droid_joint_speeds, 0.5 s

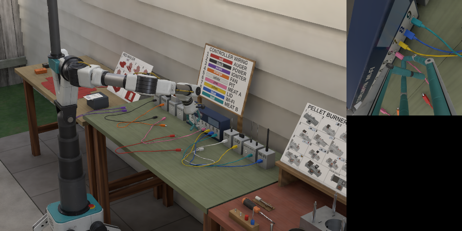R joints 94 59 -114 82 -95 46 23, 665 -360 46, 42 3 -91, -91 -6 -42, 29, tips 0 53 154, 4 1 198, -5 1 198. Torso joints 416. Base. Camera -837 -2693 1330, 45 80 -40, 87 -50 0

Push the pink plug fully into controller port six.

[0.00, -0.02, 0.01, -0.03, 0.02, 0.00, -0.02, 0.83, 0.000, 0.000, 0.000, 0.029, 0.021, 0.015, -0.025, 0.018, 0.015, 0.000, 0.000, 0.000, 0.000]
